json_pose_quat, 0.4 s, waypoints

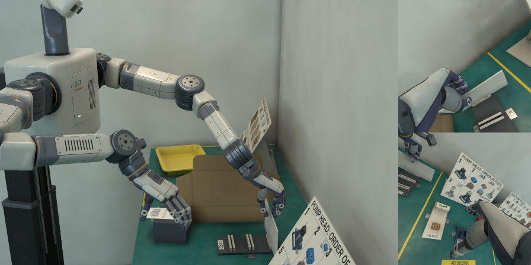R 479 -300 243, 0 0 -100, 100 0 0, 96, tips 15 -12 123, 21 106 124, 4 106 125, -13 107 122, -28 104 102. L 711 41 115, 0 1 -100, -96 -28 0, 13, tips 15 -31 124, 21 -59 125, 4 -59 126, -13 -62 122, -28 -63 109. Base. Camera 859 -1380 846, -24 92 -31, 97 25 -2
{"right": {"position": [0.479, -0.300, 0.243], "rotation": [0.000, 0.708, 0.706, 0.001], "gripper": 0.096, "thumb": [0.015, -0.012, 0.123], "index": [0.021, 0.106, 0.124], "middle": [0.004, 0.106, 0.125], "ring": [-0.013, 0.107, 0.122], "little": [-0.028, 0.104, 0.102]}, "left": {"position": [0.711, 0.041, 0.115], "rotation": [0.002, -0.800, 0.601, 0.002], "gripper": 0.013, "thumb": [0.015, -0.031, 0.124], "index": [0.021, -0.059, 0.125], "middle": [0.004, -0.059, 0.126], "ring": [-0.013, -0.062, 0.122], "little": [-0.028, -0.063, 0.109]}, "base": [0.000, 0.000, 0.000]}

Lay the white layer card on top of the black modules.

{"left": {"position": [0.712, 0.042, 0.109], "rotation": [0.000, -0.799, 0.601, -0.001], "gripper": 0.000, "thumb": [0.015, -0.037, 0.124], "index": [0.021, -0.053, 0.126], "middle": [0.004, -0.051, 0.126], "ring": [-0.013, -0.054, 0.122], "little": [-0.028, -0.054, 0.109]}, "base": [0.000, 0.000, -0.001]}
